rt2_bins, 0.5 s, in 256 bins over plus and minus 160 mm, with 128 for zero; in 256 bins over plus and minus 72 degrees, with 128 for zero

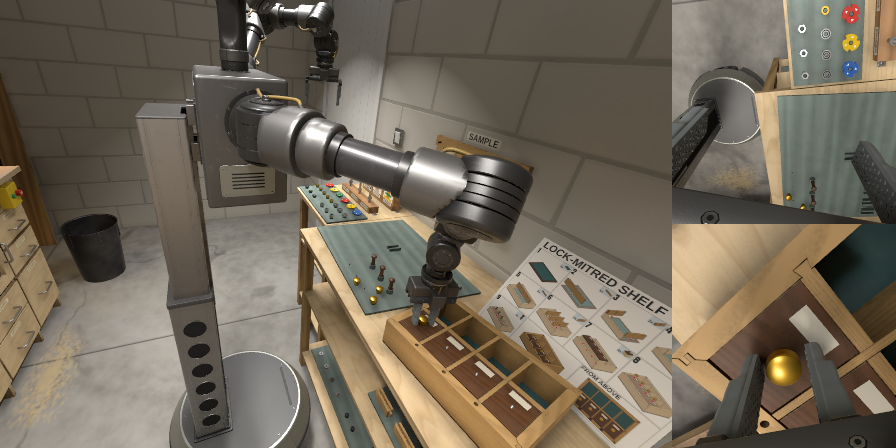R 429 -405 960, 0 0 -100, 95 -31 0, 33. L 423 402 1372, 0 0 -100, 94 -33 0, 110. Base. Camera -40 -836 1519, 37 80 -47, 92 -38 8

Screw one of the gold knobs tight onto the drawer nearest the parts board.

0 128 128 128 128 128 218 179 128 128 128 128 128 128 0 128 128 128
